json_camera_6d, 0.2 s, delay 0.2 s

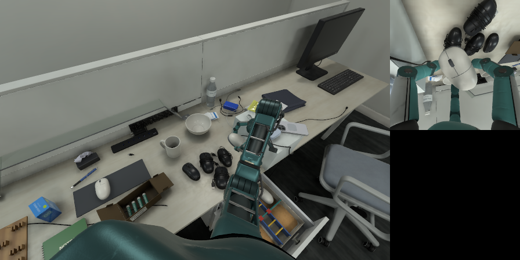R 200 44 735, -41 41 82, -91 -17 -37, 63, tips 0 -39 152, 40 23 152, -31 18 152. Base. Head 41 49. Camera 1515, 0 -65 -76
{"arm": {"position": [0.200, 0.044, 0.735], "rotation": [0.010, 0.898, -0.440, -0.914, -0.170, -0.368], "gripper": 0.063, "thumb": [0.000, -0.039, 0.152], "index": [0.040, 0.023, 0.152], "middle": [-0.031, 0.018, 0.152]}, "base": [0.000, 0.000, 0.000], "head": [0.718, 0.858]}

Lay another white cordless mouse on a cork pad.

{"arm": {"position": [0.255, 0.142, 0.685], "rotation": [0.361, 0.887, -0.288, -0.846, 0.182, -0.501], "gripper": 0.048, "thumb": [0.001, -0.033, 0.151], "index": [0.024, 0.013, 0.148], "middle": [-0.020, 0.018, 0.150]}, "base": [0.000, 0.000, 0.000], "head": [0.717, 0.858]}
